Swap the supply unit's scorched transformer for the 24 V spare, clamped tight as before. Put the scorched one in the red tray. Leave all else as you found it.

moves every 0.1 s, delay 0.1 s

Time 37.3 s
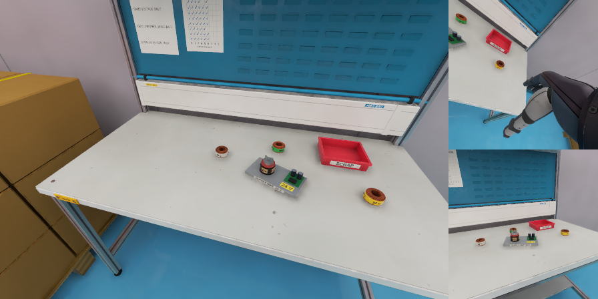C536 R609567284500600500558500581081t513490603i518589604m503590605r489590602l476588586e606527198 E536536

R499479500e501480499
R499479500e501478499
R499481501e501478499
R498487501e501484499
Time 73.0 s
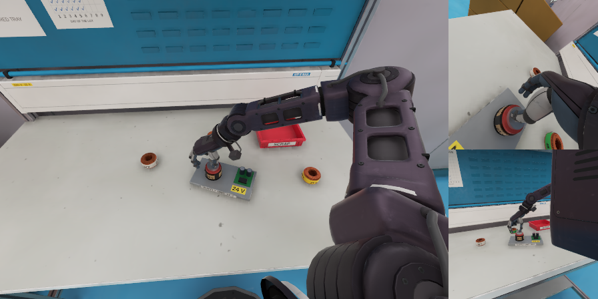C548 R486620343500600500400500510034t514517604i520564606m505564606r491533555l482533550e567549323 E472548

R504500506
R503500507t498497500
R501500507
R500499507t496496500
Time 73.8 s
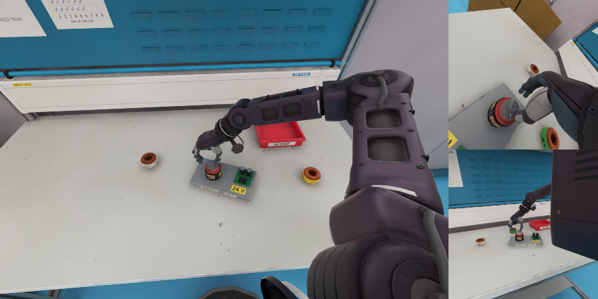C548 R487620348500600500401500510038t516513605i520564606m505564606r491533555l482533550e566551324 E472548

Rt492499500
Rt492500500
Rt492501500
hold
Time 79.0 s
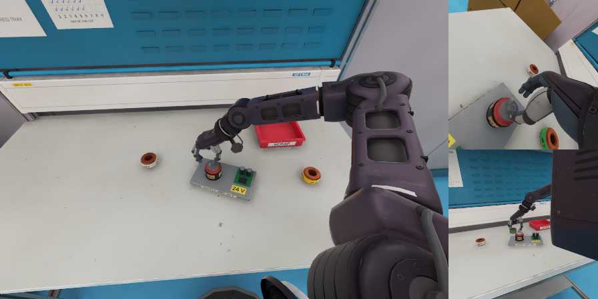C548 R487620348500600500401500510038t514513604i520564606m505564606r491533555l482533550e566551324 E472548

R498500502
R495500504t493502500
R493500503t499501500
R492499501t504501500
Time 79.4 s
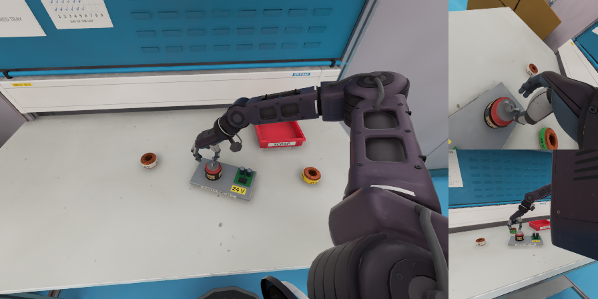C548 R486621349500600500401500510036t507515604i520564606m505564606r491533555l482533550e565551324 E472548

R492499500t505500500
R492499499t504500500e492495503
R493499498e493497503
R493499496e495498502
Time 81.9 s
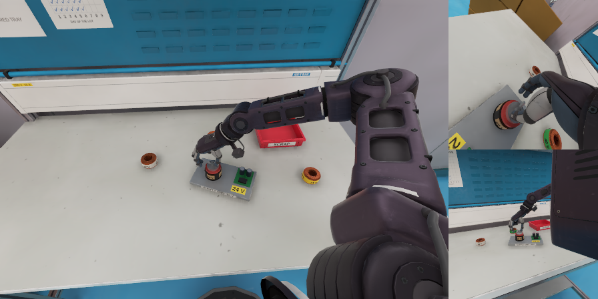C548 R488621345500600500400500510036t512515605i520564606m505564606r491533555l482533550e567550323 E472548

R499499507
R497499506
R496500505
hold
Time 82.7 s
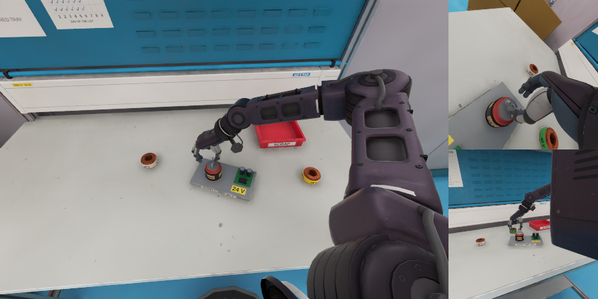C548 R487621348500600500400500510036t512515605i520564606m505564606r491533555l482533550e566550324 E472548

R509501493
R507502490
R504501492
R501501495
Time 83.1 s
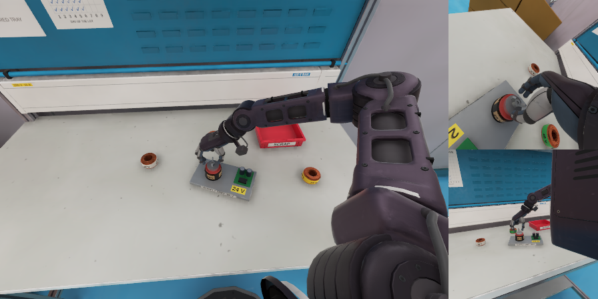C548 R490621346500600500401500510036t512515605i520564606m505564606r491533555l482533550e570551322 E472548

R500500498
hold
hold
R500500499500499500500t500505500i500494500m500494500
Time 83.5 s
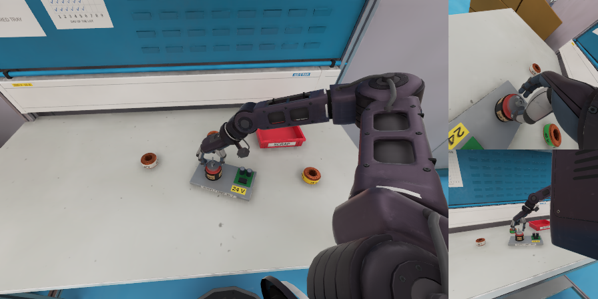C548 R491622345500600500400500510036t512515605i520564606m505564606r491533555l482533550e570551322 E472548

R500500500
R500499500500499500500t500505500i500494500m500494500
R499499499t500505500i500494500m500494500
Rt500504500i500494500m500494500
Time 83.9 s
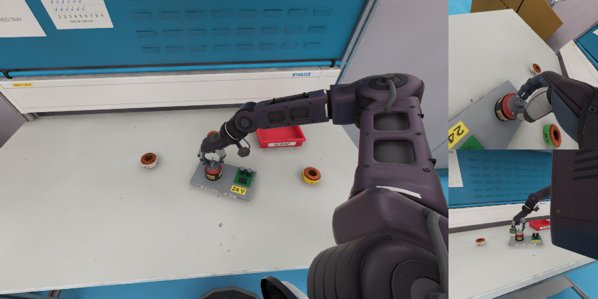C548 R491622345500600500400500509024t513520605i520557606m505557606r491533555l482533550e570551322 E472548

Rt500505500i500494500m500494500
Rt500505500i500494500m500494500
Rt500505500i500494500m500494500
Rt500505500i500493500m500494500
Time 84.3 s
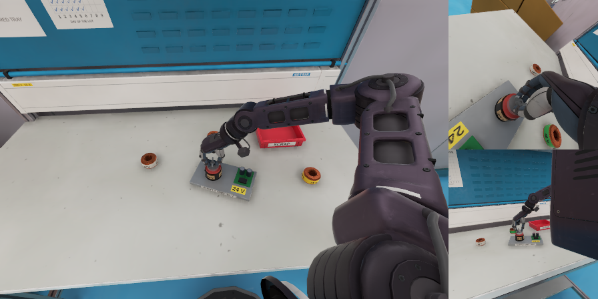C548 R491622345500600500400500509011t513526605i520549606m505549606r491533555l482533550e570551322 E472548

Rt500505500i500493500
Rt500503499i499497499m500498499
Rt501508497i499496497m500496497r500501499l500500499
Rt501510496i498496497m500495496r500500497l500500498
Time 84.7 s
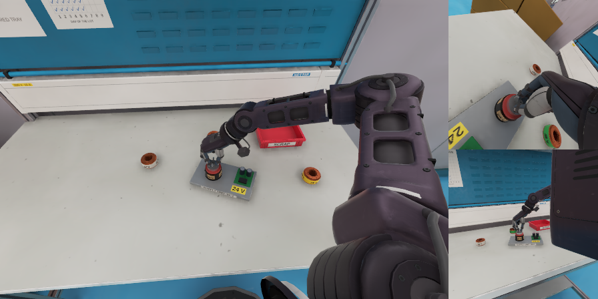C548 R491621345500600500400500509007t513527605i520546607m505548606r491533555l482533550e570551322 E472548

Rt501507498i499498498m500496498
Rt500506498r500500498l501500498
R500496499i499497499r500500498l501500498
R500489499r500500498
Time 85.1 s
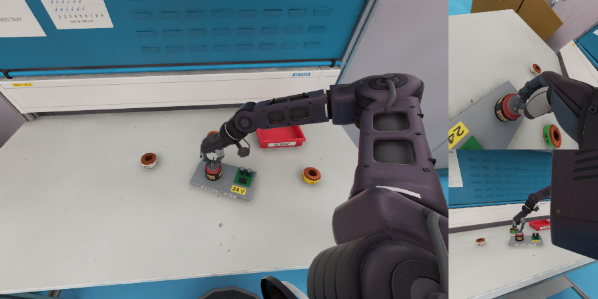C548 R491621345500600500400500509007t513528604i520547606m506548606r492533552l482533547e570551322 E472548

R498482501
R494480504r500501498l500501499
R486484511e487490506
R476495522500501499500e473496513
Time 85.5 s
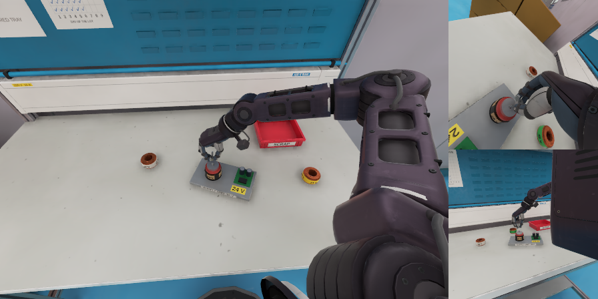C548 R488614348500600500400500509007t513528604i520547606m506548606r492534550l482534545e568548322 E472548

R467504531e462505517
R462509535500502500500t500507498i499496498r500501499l500500499e456510517
R461511536t500508498i499495498m499495498
R461511536501502500500t500509498r500501499
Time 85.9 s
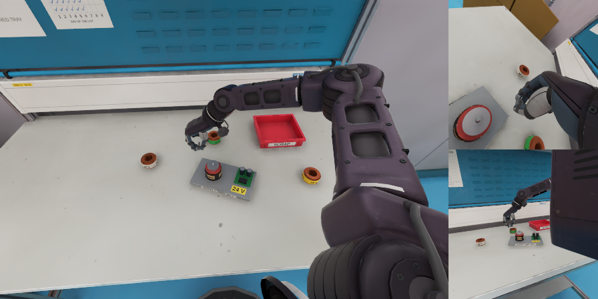C548 R475617361500600499401501511007t513528604i520547605m505548606r492535549l482534545e552551329 E472548

R462515535501502500500r500501498l500501499
R466523531
R473532524501502500500l500501499
R485539513
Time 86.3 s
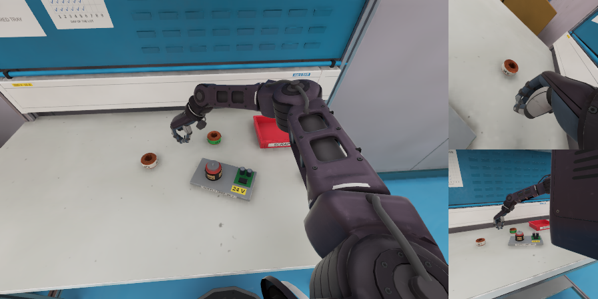C548 R462626373501600499401501513006t513528605i520547605m505547606r492536548l482535544e532562331 E472548

R494538505
R500529500501501501500
R500518499t499506498i500497499m500496498
R500509499l501499500
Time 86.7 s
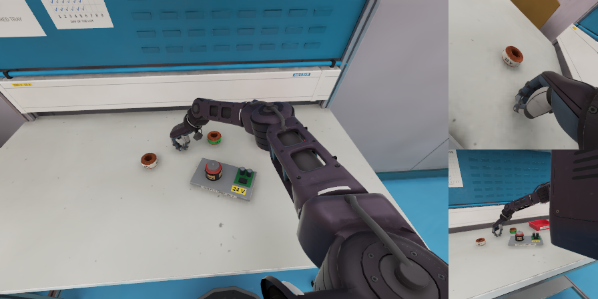C548 R460638375500600500401500514007t513528605i520547605m505547606r492536547l482535543e526571329 E472548

Rr500500501l501499501
hold
hold
Rt500504499i499498500m500498499
Rt500501500i500499500m500499500
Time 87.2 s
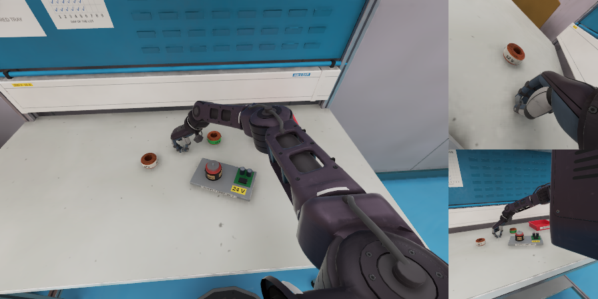C548 R460639375500600500401500514007t513527604i520547605m505547605r492536548l482534544e526572329 E472548

Rt500498500i500502500m500502500r500500499l500500499
Rt500496500i500504500m500504500
Rt500492500i500511500m500510500r500500501l500500501
Rt500478499i501524499m500523499r500500503l500498502
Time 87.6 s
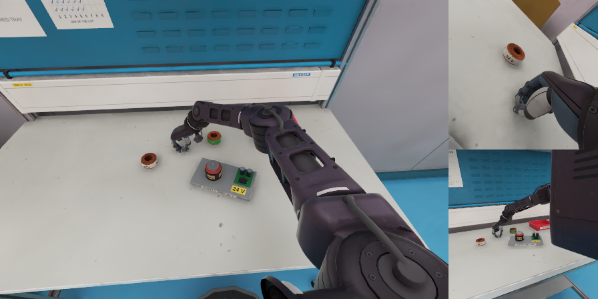C548 R460639375500600500401500514012t513525604i520549605m505550605r492536548l482534543e526572329 E472548

R500500499t500467498i500532498m500528499r500499503l500499505
Rt501467496i498531496m500525498e498497501
Rt500480497i499512499m500515499r500498503l500500503
Rt500501500i500499501m501508499
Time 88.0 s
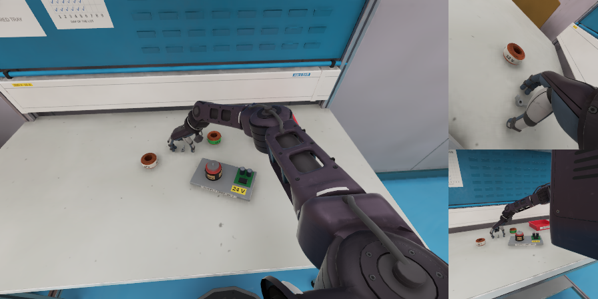C548 R460639375500600500401500514077t513492603i520583603m505579604r492535551l482533548e525571329 E472548

R499494499t499510502m500499501r500499503l500500501
R500482499t500510502m500496501
R503468495t500506501l501500501
R512457488500499500500m500497501r500501501
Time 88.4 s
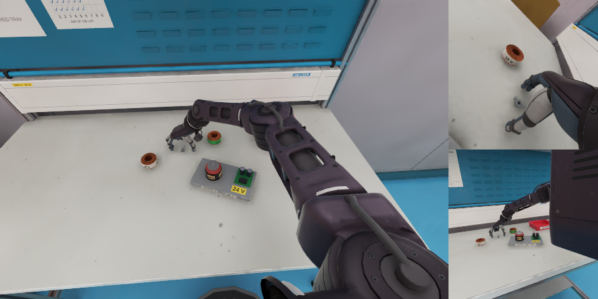C548 R460635375500600500401500514068t513499604i520579605m505580605r492533554l482533549e529567330 E472548

R522456478
R532464468500499500500
R538474461500499499500
R541482458499498499500e554472487
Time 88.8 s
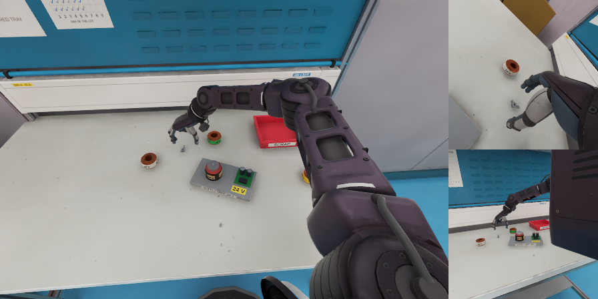C548 R470620366500600501401500513065t513501604i520579605m505578606r492534555l483533550e548554330 E472548

R542487457e551477484
R543490456499499500500e551486480
R537495462499499500500e545496480
R523507475e525503488
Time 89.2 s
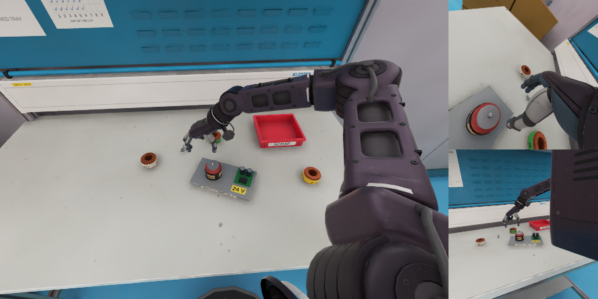C548 R486614350500600501401500511065t513501604i520579605m505578606r492534555l483533550e568547322 E472548

R510516489
R502515497
R500508498
R500502498500499500500
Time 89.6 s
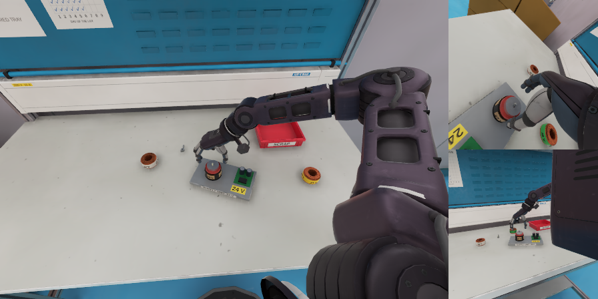C548 R491619345500600500401500511065t513501604i520579605m505578606r492534555l483533550e570549322 E472548

hold
hold
hold
R499505500t500506500i500493500m500495499
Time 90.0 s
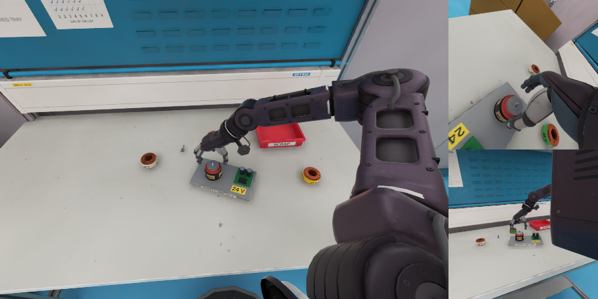C548 R491619345500600500400500510065t513501604i520579605m505578606r492534555l483533550e570549322 E472548

R499510500
R499512500t500506500i500494500m500495500
R499511500t500505500i500494500m500495500
Rt500505500i500494500m500495500
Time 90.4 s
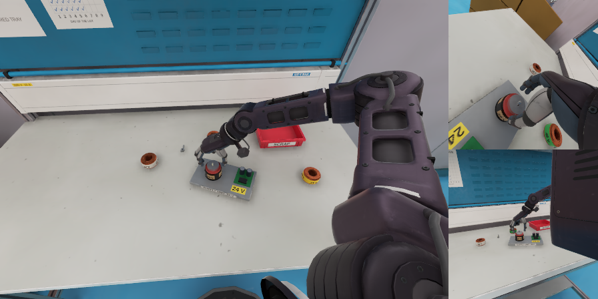C548 R491623346500600500400500510053t513507604i520572605m505573605r492534555l483533550e569551322 E472548

R499502499t500505500i500494500m500495500
Rt500505500i500495500m500495500
Rt500504500i500495500m500495500
Rt500504500i500495500m500495500
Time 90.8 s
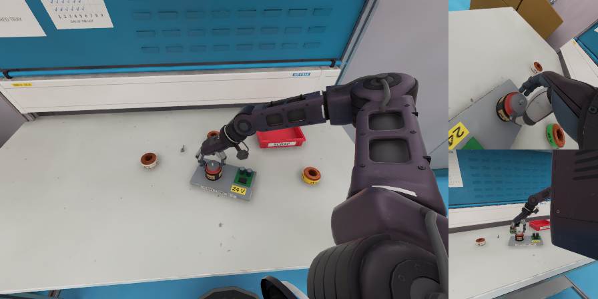C548 R490624346500600500400500510040t513512604i520564605m505566605r492534555l483533550e568551323 E472548

Rt500504500i500495500m500495500
Rt500504500i500496500m500496500
Rt500501500i499500500m501500500
R500500499t500505499i499498499m500498499
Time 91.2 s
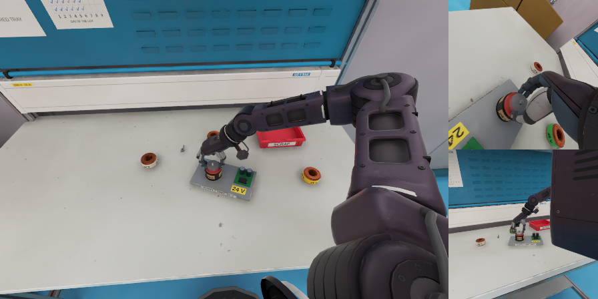C548 R490624346500600500400500510035t513514605i521561605m505562605r492534555l483533550e569551323 E472548

Rt501510498i499496499m500496499r500500498l500500498
Rt501512498i499494499m500495499
Rr500500498
Ri499493499m500494499r500500498l500500498
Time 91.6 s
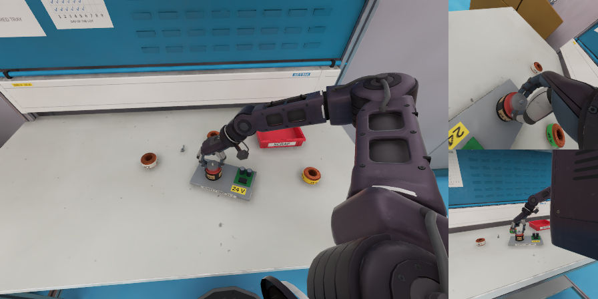C548 R490624346500600500400500510033t513516604i520561605m505562605r492534553l482533548e569551323 E472548

R499495499t500507499i500494499m500496499r500500498
R499487499r500500498l500500498
R498479498i500495499r500500498l500500498
R497474497r499500498
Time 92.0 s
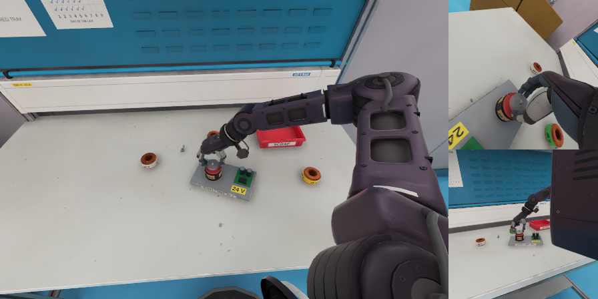C548 R490621346500600500400500510033t513516604i520561605m505562605r492534551l482533546e570550322 E472548

R486478493e494486502
R469489485r500501498l500501498
R454501478
R448508475
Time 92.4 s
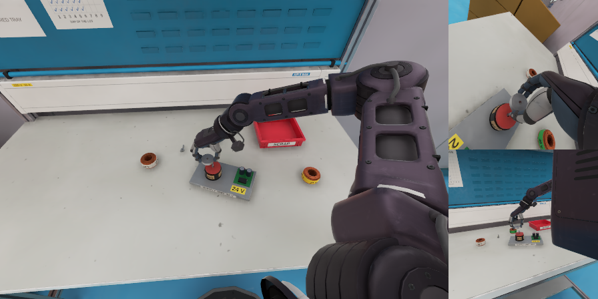C548 R482615342500600500400500510033t513516604i521561605m505562605r492534549l482534544e562545325 E472548

R448510474
R449510475t501510498i499495499m500496499r499501499l500501499
R451514476t501511498i499494499m500495499e451508509
R454522478t501512498
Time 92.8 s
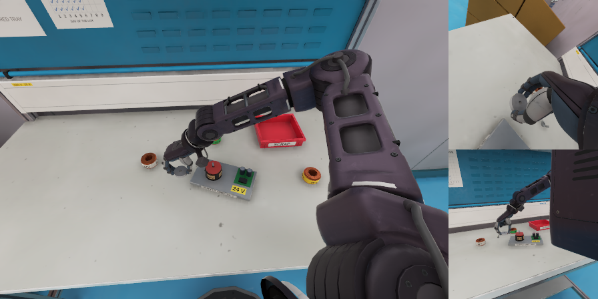C548 R462619332500600500400500510033t513516604i521561605m505562605r492535548l482535543e542546330 E472548

R465532483r500501499
R480539490
R494538496
R500528498
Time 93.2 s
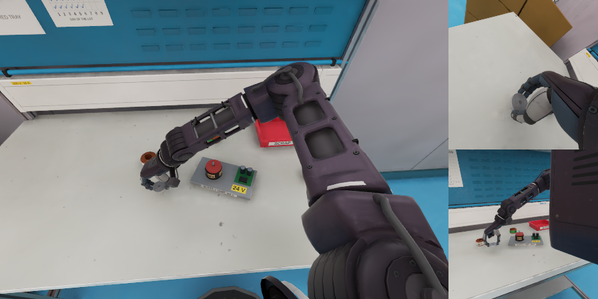C548 R451631327501600500400501510032t513516604i520561605m505562605r491536547l482535543e532556331 E472548

R500516499t501509499
R499508499t501507499i499495499m500496499
R500504499t501508499
Rm500497499
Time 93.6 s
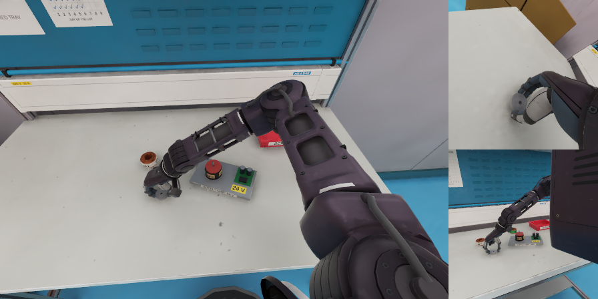C548 R450637327500600500400500510033t513515604i520560605m505561605r491536547l482535543e531560331 E472548

Rt501509499
Rt501510498m500496499
Rt501511498i499494499m500495499
Rt501509499i499495499m500496499
Rt500503500i500498500m500499500
Rt500499500i500501500m500501500
Rt500497500i500503500m500503500
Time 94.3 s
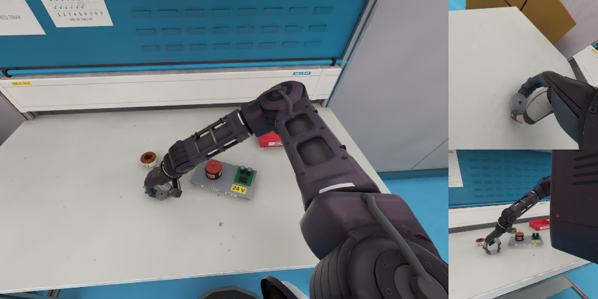C548 R450637327500600500400500510033t513515604i520561605m505562605r491536547l482535543e531560331 E472548

Rt500495500i500505500m500505500
Rt500483500i500519500m500518500r500499504l500499503
Rt500478499i499524499m500523499r500499503
Rt500480498i499523497m500522498r500498506l501498505
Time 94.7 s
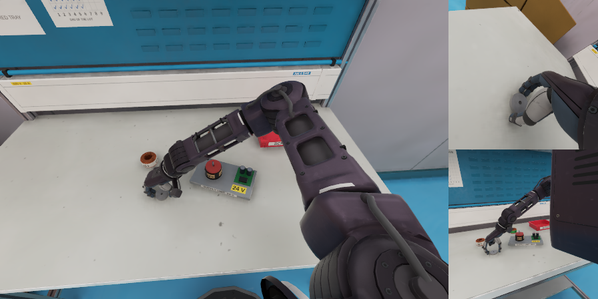C548 R450637327500600500400500510064t513501605i520578606m505576605r492535549l481534545e531560331 E472548

Rt500495499i499508498m500516498r500500503l500500503
Rt500503500i500497500m500507499r500501503
R499497499t500505501i500494502m500495501r500500502l500500501
R499488499m500491502l500500501
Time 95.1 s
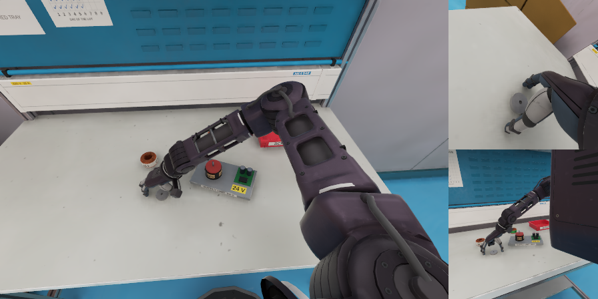C548 R450637327500600500400500510078t512496604i520583604m505590604r492535553l481534548e531560331 E472548

R501476499
R508464503m500496501r500500501l500500501
R516458507r500500501
R528462512
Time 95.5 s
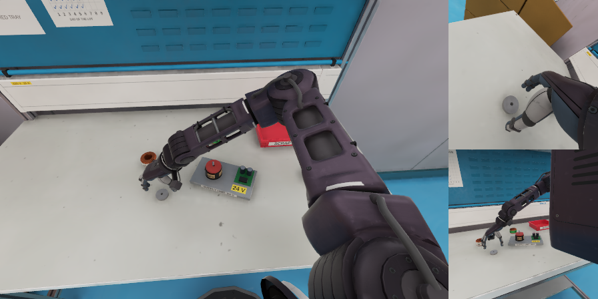C548 R454625328500600500401500510072t513497604i519582605m505582605r492535555l481534549e536551331 E472548

R538470516r500499501l501500501
R545480520
R547485521
R548489521l500499500
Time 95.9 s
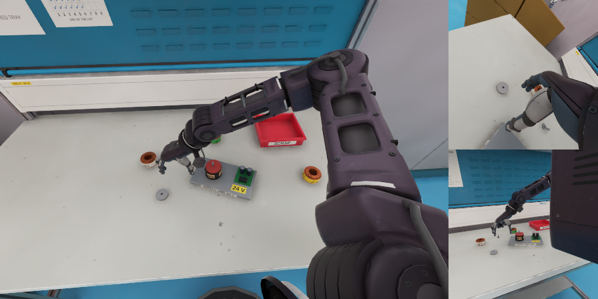C548 R470616336500600500401500510072t513497604i519582605m505581605r492534556l482534550e554544328 E472548

R547490521
R544496520
R538504517
R524514510
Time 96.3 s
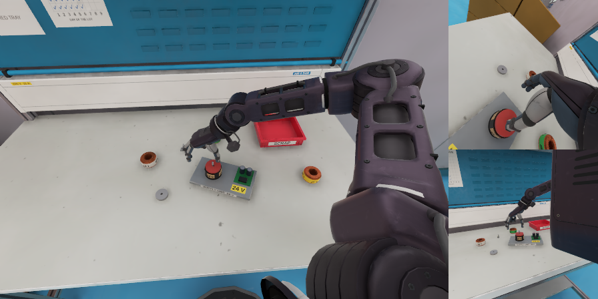C548 R488614344500600500401500510072t513497604i519582605m505581605r492534556l482533550e569547322 E472548

R509518504
R500515500
R498508499
R499503499
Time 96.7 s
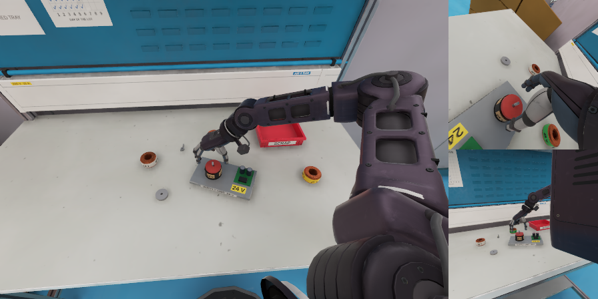C548 R490620345500600500400500510072t513497604i519582605m505581605r492534556l482533550e570550322 E472548

hold
hold
hold
R500504499t500506500i500495500m500495500
R500509498
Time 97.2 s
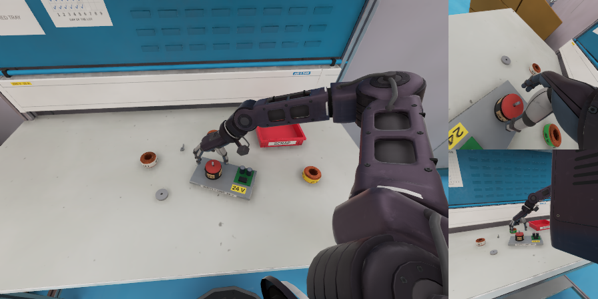C548 R491621346500600500400500510070t513498604i519581605m505581605r492534556l482533550e570550322 E472548

R500512498m500495500
R499511499t500505500i501496500m500495500
R499507499t500505500i501496500m500495500
Rt500505500i500495500m500495500
